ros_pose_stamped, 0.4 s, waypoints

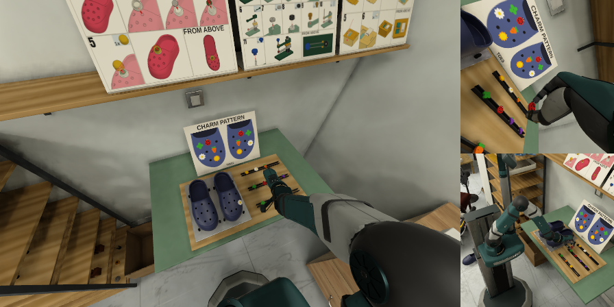R 278 534 977, 40 30 -87, 1 94 33, 11, tips 15 28 125, 15 64 125, 7 44 72. Base. Head 70 50. Camera -30 245 1618, 22 60 -77, 94 -34 0
pose: {position: {x: 0.2784, y: 0.5335, z: 0.9769}, orientation: {x: 0.040, y: 0.966, z: 0.162, w: 0.198}}
gripper: {position: 0.0109}
thumb: {thumb_x: 0.0149, thumb_y: 0.0279, thumb_z: 0.1246}
index: {index_x: 0.0151, index_y: 0.0636, index_z: 0.1254}
middle: {middle_x: 0.0066, middle_y: 0.0440, middle_z: 0.0715}
base: {forward: 0.0000, left: 0.0000, turn_left: 0.000}
head: {pan: 1.220, tilt: 0.874}

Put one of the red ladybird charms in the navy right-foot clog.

pose: {position: {x: 0.2765, y: 0.5343, z: 0.9778}, orientation: {x: 0.040, y: 0.966, z: 0.161, w: 0.200}}
gripper: {position: 0.0000}
thumb: {thumb_x: 0.0150, thumb_y: 0.0314, thumb_z: 0.1240}
index: {index_x: 0.0152, index_y: 0.0603, index_z: 0.1252}
middle: {middle_x: 0.0065, middle_y: 0.0439, middle_z: 0.0713}
base: {forward: -0.0645, left: 0.0000, turn_left: 0.000}
